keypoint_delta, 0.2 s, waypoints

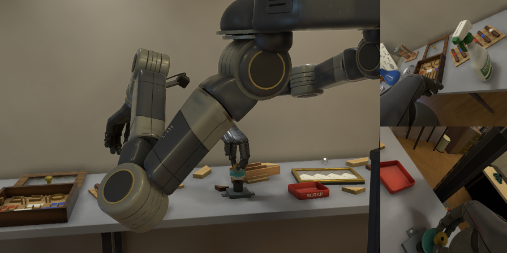R 134 387 1323, 0 100 0, 52 -1 -86, 16, tips 15 30 124, 24 62 125, 5 62 125, -10 43 56, -22 42 51. L -139 262 1019, 0 100 0, 60 0 -80, 96, tips 15 12 123, 21 -106 124, 4 -106 125, -13 -107 122, -28 -104 102. Base. Camera 487, -1 20 98, 100 3 0

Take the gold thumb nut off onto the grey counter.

R500500500508500488493500513t501519494i498491497m501492497r500500500l500500500 L500500500500500501500500501 B500500500
